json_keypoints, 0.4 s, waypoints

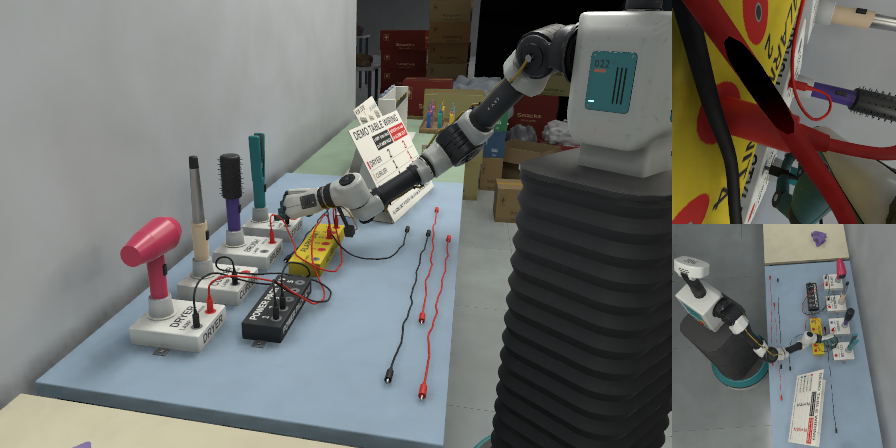R 354 -705 862, -6 -88 -46, 100 -9 4, 0, tips 18 36 106, 19 58 108, 6 45 62, -10 43 56, -22 42 50. Base. Camera 1140 556 1379, -57 -75 -34, -80 61 0
{"arm": {"points": [361.1, -599.3, 917.7, 343.5, -704.5, 861.7, 363.7, -706.3, 862.5], "thumb": [17.7, 36.4, 106.2], "index": [19.3, 57.9, 107.6], "middle": [6.5, 45.4, 62.4], "ring": [-10.2, 43.0, 55.7], "little": [-22.3, 42.4, 50.5]}, "base": [0.0, 0.0, 0.000]}

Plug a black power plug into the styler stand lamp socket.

{"arm": {"points": [359.3, -599.3, 909.8, 341.6, -704.5, 854.0, 361.5, -706.3, 854.7], "thumb": [21.7, 53.9, 95.2], "index": [22.4, 39.8, 94.6], "middle": [6.5, 45.5, 62.3], "ring": [-10.3, 43.0, 55.7], "little": [-22.0, 42.5, 50.5]}, "base": [-0.2, 0.0, 0.000]}
